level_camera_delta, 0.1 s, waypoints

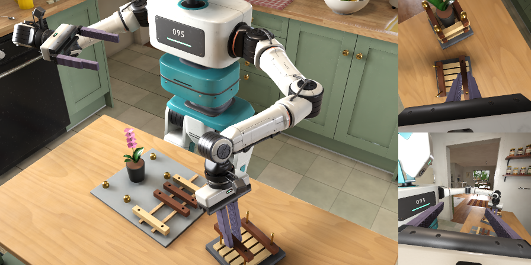R -274 570 1111, 96 7 -27, -28 13 -95, 128. L 77 862 675, 18 96 -23, -79 0 -61, 17. Base. Camera 952, 0 61 79, 100 1 0

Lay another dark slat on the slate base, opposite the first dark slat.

R500500500 L500510500500500500483 B500500500
